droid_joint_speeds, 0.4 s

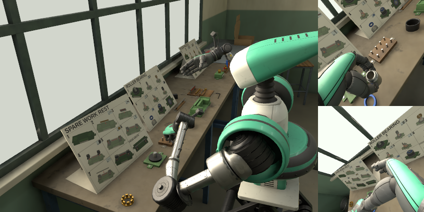R joints 16 55 40 109 -77 89 -111, 418 -361 376, 15 96 -25, 92 -23 -32, 96, tips 15 -12 123, 21 106 124, 4 106 125, -13 107 122, -28 104 102. L joints 54 18 -66 116 30 -81 56, 399 -116 82, -6 -20 -98, -89 45 -4, 27, tips 15 -26 124, 24 -68 126, 6 -67 125, -10 -41 58, -22 -41 52. Torso joints 275. Base. Camera -14 896 782, 40 -81 -42, -90 -43 -3

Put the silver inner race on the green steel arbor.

[0.00, 0.00, 0.01, 0.00, 0.00, 0.01, 0.00, 0.00, 0.000, 0.000, 0.000, 0.000, 0.000, 0.000, 0.000, 0.000, 0.000, 0.000, 0.000, 0.000, 0.000, 0.000, 0.000, 0.04, 0.20, 0.27, -0.13, 0.06, -0.02, 0.02, 0.87, 0.000, 0.000, 0.000, 0.000, 0.000, 0.000, 0.000, 0.000, 0.000, -0.002, -0.006, -0.005, 0.000, 0.000, 0.000, 0.000, 0.000, 0.000, 0.000]
